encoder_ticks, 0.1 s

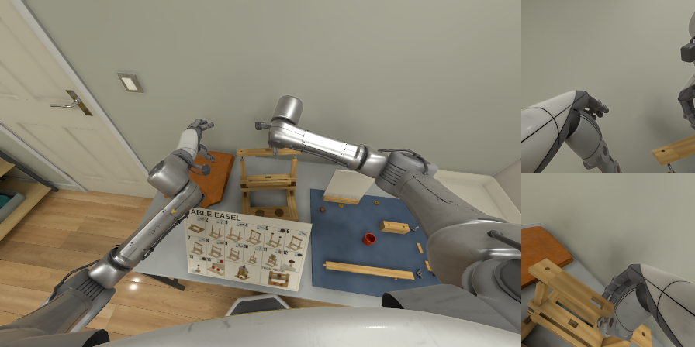R joints 50 36 -55 102 37 -86 68, 676 -120 282, -16 3 -99, 99 -4 -16, 29, tips 15 27 134, 26 72 135, 7 72 135, -11 47 60. L joints 17 29 -37 118 -17 -48 69, 652 111 363, 59 -36 -72, -78 -6 -62, 104, tips 9 10 133, 25 -112 135, 6 -113 135, -11 -113 131. Torso joints 884. Base. Camera 132 -8 826, 62 -7 -79, -11 -99 0
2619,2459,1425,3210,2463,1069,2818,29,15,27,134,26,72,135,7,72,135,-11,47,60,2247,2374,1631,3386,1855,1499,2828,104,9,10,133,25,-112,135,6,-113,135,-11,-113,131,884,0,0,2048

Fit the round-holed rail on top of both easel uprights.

2612,2457,1421,3208,2455,1075,2820,14,14,50,127,25,61,132,6,62,131,-11,47,60,2247,2374,1631,3386,1855,1499,2828,104,9,10,133,25,-112,135,7,-113,135,-11,-113,131,884,0,0,2048
